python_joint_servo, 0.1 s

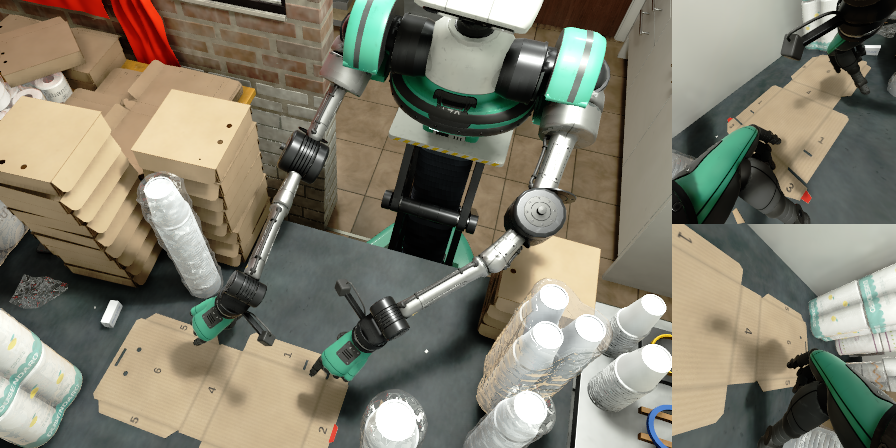R joints 52 14 -22 46 -7 -81 35, 625 -355 85, -32 -21 -92, 80 -59 -15, 72, tips 15 -12 123, 15 106 124, 6 44 74, -10 40 66, -21 39 60. L joints 73 3 -87 45 83 -45 21, 597 -91 102, -27 -23 -93, -89 43 15, 72, tips 15 13 123, 15 -106 124, 6 -43 74, -10 -40 66, -21 -39 60. Torso joints 331. Base. Camera 956 73 1192, -51 -21 -83, -36 93 -2
right.servo_j([0.910, 0.247, -0.384, 0.800, -0.127, -1.409, 0.619])
right.gripper.move(0.072)
right.move_thumb(0.015, -0.012, 0.123)
right.move_index(0.015, 0.106, 0.124)
right.move_middle(0.006, 0.044, 0.074)
right.move_ring(-0.010, 0.040, 0.066)
right.move_little(-0.021, 0.039, 0.060)
left.servo_j([1.273, 0.060, -1.514, 0.791, 1.442, -0.785, 0.361])
left.gripper.move(0.072)
left.move_thumb(0.015, 0.013, 0.123)
left.move_index(0.015, -0.106, 0.124)
left.move_middle(0.006, -0.043, 0.074)
left.move_ring(-0.010, -0.040, 0.066)
left.move_little(-0.021, -0.039, 0.060)
torso.move(0.331)
base.move(0.000, 0.000, 0.000)

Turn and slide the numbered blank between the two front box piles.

right.servo_j([0.927, 0.217, -0.395, 0.662, -0.144, -1.299, 0.657])
right.move_thumb(0.015, -0.013, 0.123)
right.move_middle(0.006, 0.044, 0.075)
left.servo_j([1.197, 0.096, -1.492, 0.755, 1.446, -0.732, 0.258])
left.move_thumb(0.014, 0.013, 0.123)
left.move_index(0.015, -0.106, 0.123)
left.move_middle(0.006, -0.044, 0.075)
